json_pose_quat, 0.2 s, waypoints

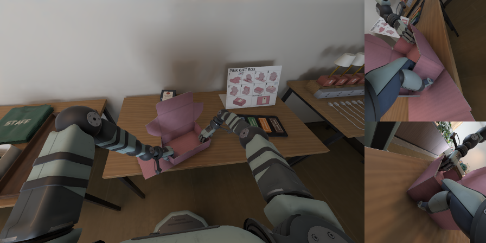R 545 -203 819, -1 6 -100, -40 92 6, 9, tips 13 31 104, 17 52 104, 4 54 104, -11 53 102. L 449 29 825, 1 -1 -100, -54 84 -2, 0, tips 13 -33 104, 17 -43 104, 2 -41 105, -10 -40 101. Base. Camera 124 -6 1519, 65 -8 -76, -11 -99 0
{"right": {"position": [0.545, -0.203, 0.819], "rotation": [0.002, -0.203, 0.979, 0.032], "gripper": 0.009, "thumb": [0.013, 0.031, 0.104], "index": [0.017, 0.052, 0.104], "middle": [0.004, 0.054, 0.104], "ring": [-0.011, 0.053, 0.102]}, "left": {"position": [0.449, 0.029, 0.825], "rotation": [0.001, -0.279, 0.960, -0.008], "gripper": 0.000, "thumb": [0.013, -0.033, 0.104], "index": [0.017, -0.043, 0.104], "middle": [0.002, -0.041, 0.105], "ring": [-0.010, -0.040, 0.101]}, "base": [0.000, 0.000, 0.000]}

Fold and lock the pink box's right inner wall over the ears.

{"right": {"position": [0.542, -0.206, 0.806], "rotation": [-0.005, -0.201, 0.979, 0.038], "gripper": 0.000, "thumb": [0.014, 0.037, 0.102], "index": [0.017, 0.051, 0.104], "ring": [-0.011, 0.052, 0.101]}, "left": {"position": [0.450, 0.030, 0.819], "rotation": [0.002, -0.281, 0.960, -0.003], "thumb": [0.016, -0.063, 0.087], "index": [0.016, -0.029, 0.098], "middle": [0.005, -0.030, 0.098], "ring": [-0.009, -0.033, 0.097]}}
